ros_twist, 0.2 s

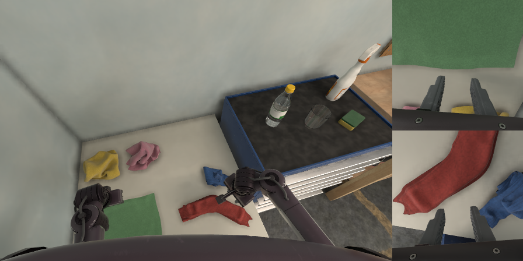R 344 -155 874, 7 1 -100, 82 57 6, 37. L 318 327 884, 19 9 -98, -26 97 4, 38. Base. Head 0 54. Camera 126 0 1644, 58 0 -81, 0 -100 0

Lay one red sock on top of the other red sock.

right_twist: {linear: {x: -0.075, y: -0.034, z: -0.012}, angular: {x: -0.17, y: -0.08, z: 0.59}}
right_gripper: {position: 0.037}
left_twist: {linear: {x: 0.000, y: 0.000, z: 0.000}, angular: {x: 0.00, y: 0.00, z: 0.00}}
left_gripper: {position: 0.038}
cmd_vel: {linear: {x: 0.000, y: 0.000}, angular: {z: 0.00}}
head: {pan: 0.00, tilt: 0.00}
